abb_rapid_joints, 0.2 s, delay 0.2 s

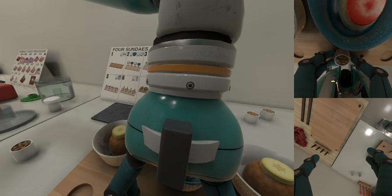R joints 62 135 -38 114 -62 89 70, 271 -503 346, 20 -17 -97, -47 85 -25, 112, tips 0 -65 145, 12 64 147, -12 63 147. L joints 99 39 -92 123 -79 69 9, 249 31 50, -22 0 -97, 0 -100 -1, 37, tips 0 27 146, 12 -28 147, -12 -26 147. Torso joints 486. Base. Head 19 22. Camera 196 31 221, 88 31 -37, 33 -94 0
T_ROB_R: MoveAbsJ [62.2,135.0,-38.0,113.9,-61.8,89.3,70.2], vmax, fine, tool0;
T_ROB_R: g_MoveTo 112.2;
T_ROB_R: Set_thumb [0.0,-65.5,145.4];
T_ROB_R: Set_index [11.5,64.2,146.9];
T_ROB_R: Set_middle [-11.5,63.4,146.6];
T_ROB_L: MoveAbsJ [98.7,39.2,-91.6,122.8,-79.5,69.4,9.2], vmax, fine, tool0;
T_ROB_L: g_MoveTo 37.2;
T_ROB_L: Set_thumb [0.0,27.2,145.5];
T_ROB_L: Set_index [11.5,-27.6,146.7];
T_ROB_L: Set_middle [-11.5,-26.5,146.6];
Set_torso [486.1];
Set_base [0.0,0.0,0.0];
Set_head [19.3,22.0];

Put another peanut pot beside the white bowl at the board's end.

T_ROB_R: g_MoveTo 112.7;
T_ROB_R: Set_thumb [0.0,-65.4,145.4];
T_ROB_R: Set_index [11.5,64.3,147.0];
T_ROB_R: Set_middle [-11.5,63.7,146.5];
T_ROB_L: MoveAbsJ [98.9,39.3,-91.3,122.9,-79.1,69.6,9.1], vmax, fine, tool0;
T_ROB_L: g_MoveTo 43.4;
T_ROB_L: Set_thumb [0.0,32.0,145.5];
T_ROB_L: Set_index [11.5,-31.1,146.7];
T_ROB_L: Set_middle [-11.5,-30.9,146.6];
Set_head [19.2,22.0];
